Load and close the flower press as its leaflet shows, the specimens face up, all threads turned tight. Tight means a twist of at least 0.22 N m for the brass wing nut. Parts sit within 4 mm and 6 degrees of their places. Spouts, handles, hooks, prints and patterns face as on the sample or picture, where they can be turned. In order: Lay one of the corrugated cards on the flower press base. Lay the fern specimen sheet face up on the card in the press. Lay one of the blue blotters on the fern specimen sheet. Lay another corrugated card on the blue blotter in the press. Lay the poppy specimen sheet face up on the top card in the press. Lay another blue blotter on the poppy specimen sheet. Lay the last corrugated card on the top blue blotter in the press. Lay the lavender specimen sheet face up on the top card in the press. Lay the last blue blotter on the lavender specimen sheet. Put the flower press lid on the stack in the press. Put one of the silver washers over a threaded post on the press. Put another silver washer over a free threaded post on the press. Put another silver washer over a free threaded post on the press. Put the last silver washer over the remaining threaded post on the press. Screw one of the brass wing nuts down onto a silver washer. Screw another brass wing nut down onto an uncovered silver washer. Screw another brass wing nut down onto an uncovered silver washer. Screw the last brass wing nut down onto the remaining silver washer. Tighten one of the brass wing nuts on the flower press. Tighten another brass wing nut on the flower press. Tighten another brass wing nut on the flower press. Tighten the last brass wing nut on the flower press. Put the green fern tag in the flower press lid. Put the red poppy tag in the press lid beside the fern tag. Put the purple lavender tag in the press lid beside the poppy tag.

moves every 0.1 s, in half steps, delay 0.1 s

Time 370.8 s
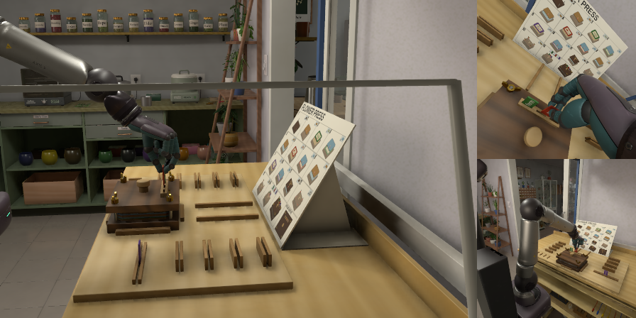C513 R456570536508600502599492512000t514540624i523553625m506553625r490543556l478541551e347481521

hold
hold
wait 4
R499498496
hold
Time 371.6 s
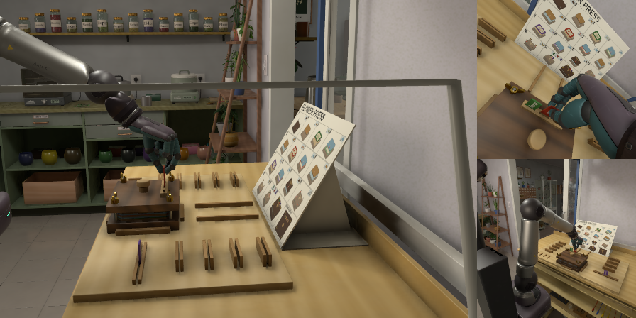C513 R456570537508600503599491513000t514540624i523553625m506553625r490543556l478541551e347481521

hold
hold
hold
R497500500497500500500
R497504500496500501500
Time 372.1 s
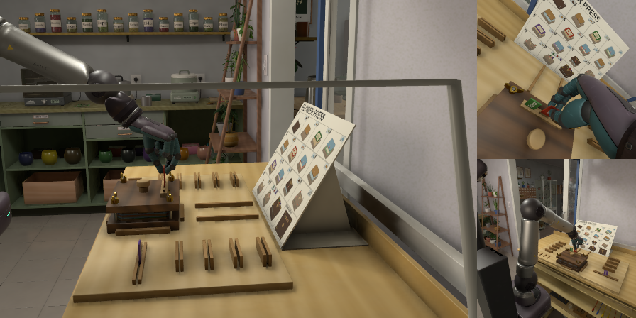C513 R456570536508600502599491513000t514540624i523553625m506553625r490543556l478541551e347481521

R497506500496500501500
R497506500
R499506499
R499504499
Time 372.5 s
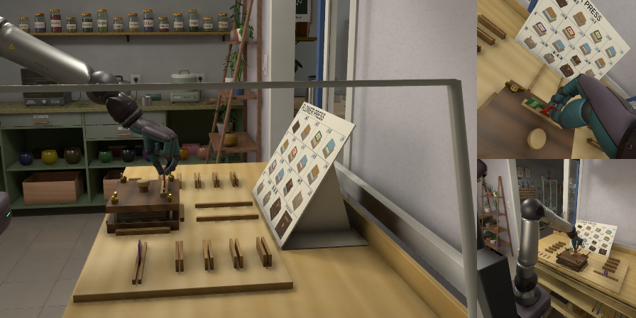C513 R456571536508600500599492513000t514540624i523553625m506553625r490543556l478541551e347481521

R499506499
R499508499
R499510499
R499510499
